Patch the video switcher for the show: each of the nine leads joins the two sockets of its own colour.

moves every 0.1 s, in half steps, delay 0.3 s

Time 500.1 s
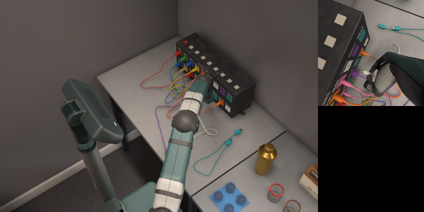C552 R539843540492556582529580448001t518534606i519555609m506545563e507762430

Rt500502499i501496498m500499501
Rm500499502
Rm500499503
Rm500500503
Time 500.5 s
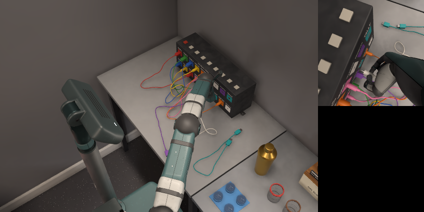C552 R541844542492556583529581449001t518534606i519556609m506545563e508766432

hold
R502498502
hold
hold
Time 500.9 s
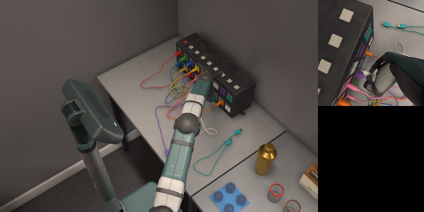C552 R541844542492555583529581449001t518534606i519556609m506544566e508766432

hold
R506502503504500499500
R511504506508500497500
R513504508
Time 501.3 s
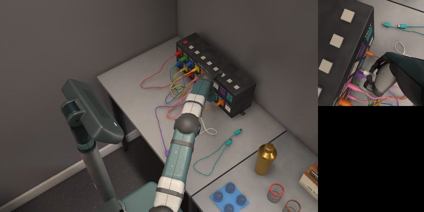C552 R541844542492555583529581449001t518534606i519556609m506544566e508767432

R513500508504502499500
R509500505
R508498503
R506498503
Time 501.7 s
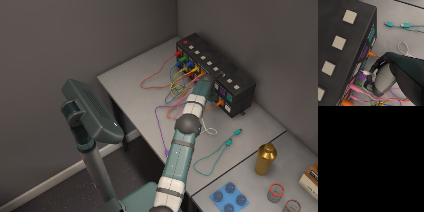C552 R543844544493552585530582452001t518534606i519556609m506544566e509768432

R506500503
hold
Rt500503499i500494497
Ri501494497m500500499
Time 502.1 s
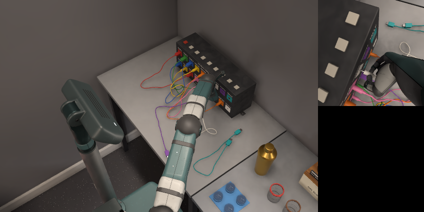C552 R544844545493552585530583452001t518534606i519556609m506544566e509769432

R504498501t501504498m500500498
R502498500t501505498i501493496m500500497
R496498498
R491500493m500501498
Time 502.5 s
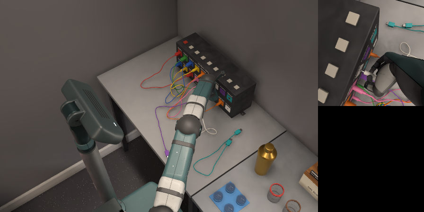C552 R545844545494552585530583452001t517534606i519556609m506544566e509769432

R487500490500498500500t501504498
R485500492t501502499i501495498
Ri501496498m500499502
Rm500499503
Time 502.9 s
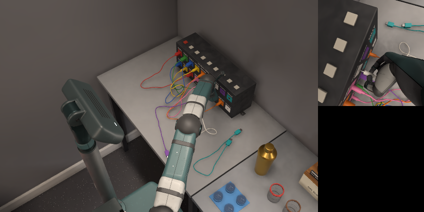C552 R543844543493551586530583453001t518534606i519555609m506545563e509766431

Rm500499503
Rm500500502
hold
hold
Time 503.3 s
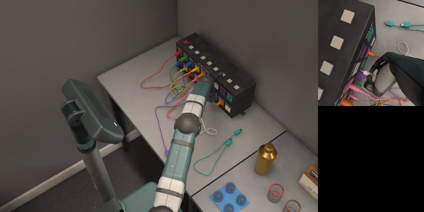C552 R542844543493551586531583453001t518534607i519556609m506544565e508765431

R503500504498500502500
R507502507496502501500
R509502507
R509502505
R507498505
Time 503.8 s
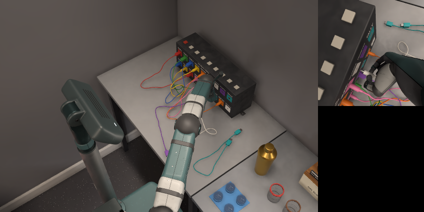C552 R543844544493553585530582451001t518534607i519556609m506544566e508768432

R506500503500502500500
R506500503
R504500502
hold
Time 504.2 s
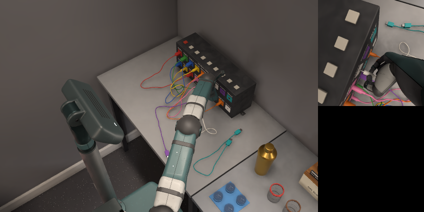C552 R544845545493553585529582451001t518534607i519556609m506544566e509771433

R502500500
hold
hold
R502496500t500503498i501495497m500500501
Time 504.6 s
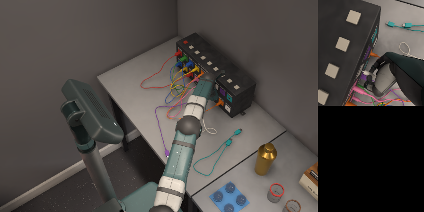C552 R545845545494553585529582451001t518534607i519556609m506544566e509772433

R504492501i501494496m500500499
R508492503t501504498m500500498
R509496505500502500500t501505498i501493496
R507500505t501506497i502492496m500501498
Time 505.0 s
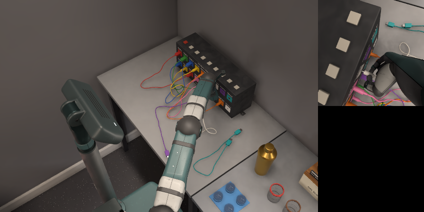C552 R545844545494553585529582451001t518534606i519556609m506544566e509771433

Rt501507497
Rt501508496i502490495
Rt501509496i501490494m500500499
R504496502t501510495i500488493
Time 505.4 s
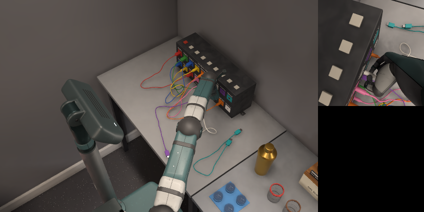C552 R546844546494553584528582450001t518534606i520555608m506545564e510773433

R507494505t502513493i500486491
R509494507t502514492
R511494509i500485490
R511496509t504513493
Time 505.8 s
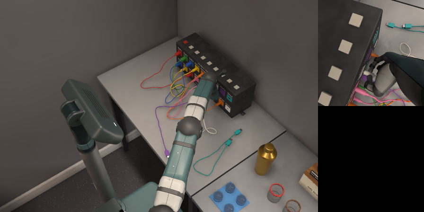C552 R546844546494553584528582450001t517535606i521555609m506545563e510774433

R515496510
R513496510
R511496507502502500500t502513493
hold
